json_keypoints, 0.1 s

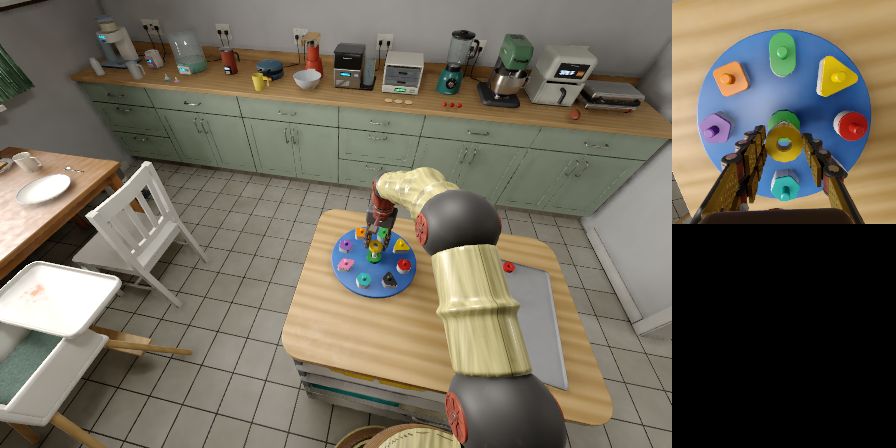R 678 285 113, 0 0 -100, -5 -100 0, 46. Base. Camera 54 222 915, 62 22 -75, 33 -94 0
{"arm": {"points": [677.5, 284.6, 233.2, 679.5, 317.9, 113.3, 676.3, 251.5, 113.2]}, "base": [0.0, 0.0, 0.000]}

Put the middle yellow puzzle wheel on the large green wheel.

{"arm": {"points": [678.9, 284.7, 217.3, 680.7, 314.2, 97.4, 677.9, 255.4, 97.3]}, "base": [0.1, 0.3, 0.000]}
